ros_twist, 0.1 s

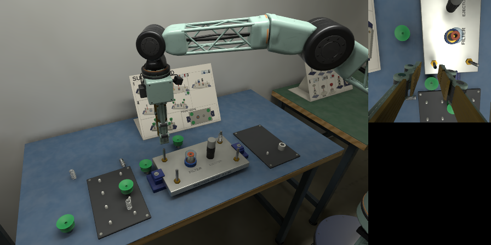R 894 -563 166, -4 1 -100, 23 97 0, 42. Base. Camera 1161 93 707, -39 -72 -57, -88 47 1

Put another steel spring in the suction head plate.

twist: {linear: {x: 0.129, y: -0.032, z: -0.013}, angular: {x: -0.23, y: -0.43, z: -1.00}}
gripper: {position: 0.042}
cmd_vel: {linear: {x: 0.000, y: 0.000}, angular: {z: 0.00}}
